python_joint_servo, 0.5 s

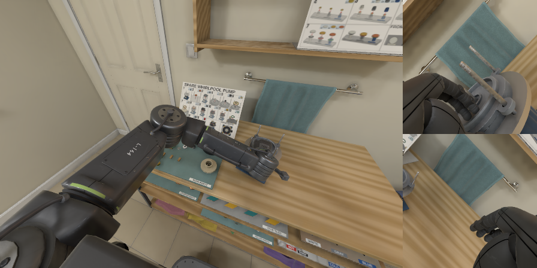R joints 26 109 -3 119 99 -68 29, 419 -385 382, 0 0 -100, 100 0 0, 81, tips 13 -10 103, 18 89 104, 3 90 105, -11 90 102, -24 88 86. L joints 89 4 -109 94 22 -75 101, 565 -106 164, 43 -3 -90, -89 17 -43, 22, tips 12 -22 105, 20 -57 106, 5 -57 105, -9 -33 52, -18 -33 48. Torso joints 713. Base. Head 18 42. Camera 133 23 610, 71 23 -67, 31 -95 0
right.servo_j([0.445, 1.897, -0.061, 2.082, 1.733, -1.184, 0.502])
right.gripper.move(0.081)
right.move_thumb(0.013, -0.010, 0.103)
right.move_index(0.018, 0.089, 0.104)
right.move_middle(0.003, 0.090, 0.105)
right.move_ring(-0.011, 0.090, 0.102)
right.move_little(-0.024, 0.088, 0.086)
left.servo_j([1.552, 0.073, -1.900, 1.645, 0.379, -1.310, 1.755])
left.gripper.move(0.022)
left.move_thumb(0.012, -0.022, 0.105)
left.move_index(0.020, -0.057, 0.106)
left.move_middle(0.005, -0.057, 0.105)
left.move_ring(-0.009, -0.033, 0.052)
left.move_little(-0.018, -0.033, 0.048)
torso.move(0.713)
base.move(0.000, 0.000, 0.000)
head.move(0.313, 0.731)

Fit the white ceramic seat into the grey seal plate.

left.servo_j([1.595, 0.088, -1.859, 1.674, 0.429, -1.328, 1.716])
left.gripper.move(0.023)
left.move_thumb(0.013, -0.022, 0.105)
left.move_middle(0.005, -0.057, 0.106)
left.move_ring(-0.009, -0.033, 0.056)
left.move_little(-0.018, -0.033, 0.050)
